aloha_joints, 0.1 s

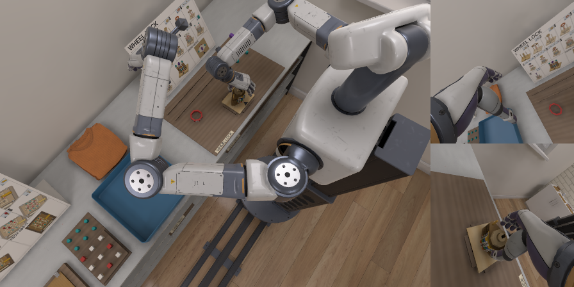R joints 82 23 -108 96 99 -101 -145, 412 -132 939, 3 -1 -100, -75 -66 -1, 68, tips 14 5 125, 21 88 126, 4 88 125, -13 89 122, -28 91 108. L joints 87 37 -61 103 60 -99 56, 586 145 1242, 0 0 -100, -100 0 0, 96, tips 15 12 123, 21 -106 124, 4 -106 125, -13 -107 122, -28 -104 102. Torso joints 796. Base. Camera 126 401 1880, 22 -25 -94, -81 -59 -3
[1.522, 0.642, -1.069, 1.806, 1.051, -1.724, 0.984, 1.00, 0.015, 0.012, 0.123, 0.021, -0.106, 0.124, 0.004, -0.106, 0.125, -0.013, -0.107, 0.122, -0.028, -0.104, 0.102, 1.431, 0.394, -1.878, 1.683, 1.732, -1.767, -2.537, 0.71, 0.014, 0.005, 0.125, 0.021, 0.088, 0.126, 0.004, 0.088, 0.125, -0.013, 0.089, 0.122, -0.028, 0.091, 0.108, 0.796, 0.000, 0.000, 0.000]

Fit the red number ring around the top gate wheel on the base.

[1.522, 0.642, -1.069, 1.806, 1.051, -1.724, 0.984, 1.00, 0.015, 0.012, 0.123, 0.021, -0.106, 0.124, 0.004, -0.106, 0.125, -0.013, -0.107, 0.122, -0.028, -0.104, 0.102, 1.437, 0.396, -1.873, 1.686, 1.740, -1.772, -2.532, 0.71, 0.015, 0.005, 0.125, 0.021, 0.088, 0.126, 0.004, 0.089, 0.125, -0.013, 0.089, 0.121, -0.027, 0.090, 0.108, 0.796, 0.000, 0.000, 0.000]
